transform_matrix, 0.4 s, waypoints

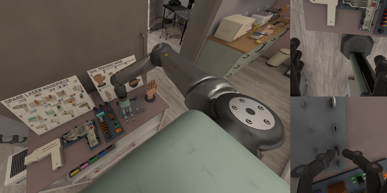R 504 -137 47, -16 3 -99, -96 22 16, 12, tips 0 -16 145, 23 103 129, 0 14 146, -23 103 129. L 427 340 390, 0 0 -100, 0 -100 0, 126, tips 0 76 145, 23 -74 147, 0 -74 147, -23 -74 147. Base. Head -35 53. Camera 116 -41 745, 49 -34 -80, -57 -82 0
right matrix: -0.223 -0.962 -0.155 0.504 -0.975 0.221 0.032 -0.137 0.003 0.159 -0.987 0.047; gripper: 0.012; thumb: 0.000 -0.016 0.145; index: 0.023 0.103 0.129; middle: 0.000 0.014 0.146; ring: -0.023 0.103 0.129
left matrix: 1.000 0.000 -0.002 0.427 0.000 -1.000 -0.001 0.340 -0.002 0.001 -1.000 0.390; gripper: 0.126; thumb: 0.000 0.076 0.145; index: 0.023 -0.074 0.147; middle: 0.000 -0.074 0.147; ring: -0.023 -0.074 0.147
base: 0.000 0.000 0.000
head: -0.609 0.926

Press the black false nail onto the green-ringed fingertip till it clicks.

right matrix: -0.223 -0.963 -0.153 0.504 -0.975 0.221 0.033 -0.137 0.002 0.156 -0.988 0.045; gripper: 0.004; thumb: 0.000 -0.011 0.145; index: 0.023 0.102 0.129; middle: 0.000 0.010 0.147
left matrix: 1.000 0.000 0.000 0.427 0.000 -1.000 -0.001 0.339 0.000 0.001 -1.000 0.390
